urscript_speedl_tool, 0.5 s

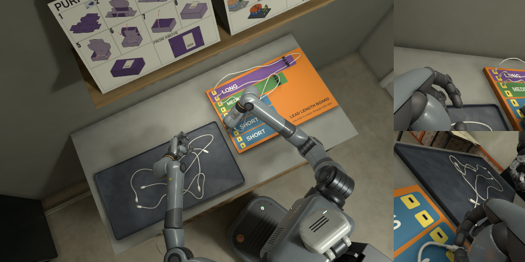R 94 1480 458, -6 100 -5, -73 -8 -68, 0, tips 16 36 108, 24 52 109, 6 44 63, -13 42 57. L -105 1391 361, 72 64 26, 46 -18 -87, 9, tips 17 -28 107, 26 -64 109, 6 -44 75, -13 -40 66. Base. Camera 1508, -5 96 29, 100 5 0

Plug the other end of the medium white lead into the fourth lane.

speedl(in_tool([0.002, 0.001, 0.002, 0.00, 0.00, 0.00]), a=5) # right
rq_move(255) # right
set_thumb([-0.002, -0.007, 0.002]) # right
set_index([0.000, 0.006, 0.003]) # right
set_middle([0.000, 0.002, -0.001]) # right
set_ring([0.000, 0.000, 0.000]) # right
speedl(in_tool([0.000, 0.000, 0.000, 0.00, 0.00, 0.00]), a=5) # left
rq_move(229) # left
set_thumb([0.000, 0.000, 0.000]) # left
set_index([0.000, 0.000, 0.000]) # left
set_middle([0.000, 0.000, 0.000]) # left
set_ring([0.000, 0.000, 0.000]) # left
set_base([0.000, 0.000, 0.000])
